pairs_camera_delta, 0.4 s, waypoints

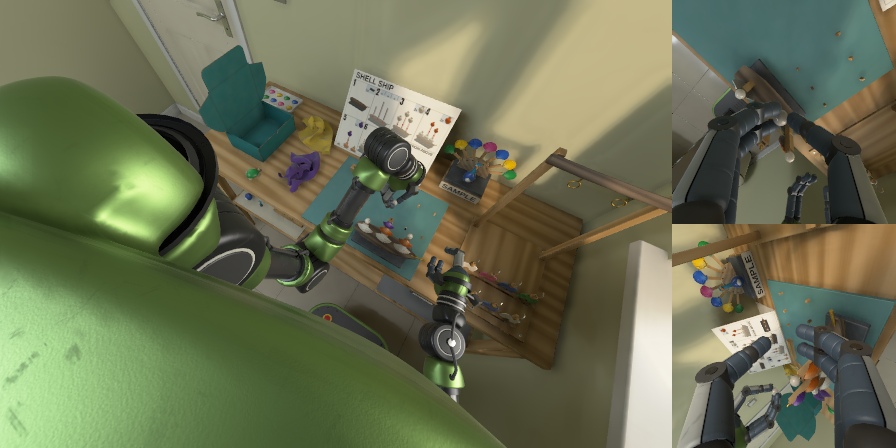R 298 93 673, 19 -46 87, -45 75 50, 27, tips 0 -23 145, 12 21 146, -12 22 147. L 176 -69 707, 0 43 90, 98 -18 8, 7, tips 0 11 144, 12 -11 146, -12 -14 147. Base. Camera 1605, 0 -44 -90

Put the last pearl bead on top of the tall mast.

R: position x=-1 y=+0 z=+0 index index_x=+0 index_y=+0 index_z=+0 middle middle_x=+0 middle_y=+0 middle_z=+0 | L: position x=-20 y=+48 z=-41 rotation rx=-0.6 ry=+1.5 rz=+3.3 grip=-7 thumb thumb_x=+0 thumb_y=-6 thumb_z=-3 index index_x=+0 index_y=+6 index_z=-3 middle middle_x=+0 middle_y=+8 middle_z=-3 | base forward=+0 left=+0 turn_left=+0.0
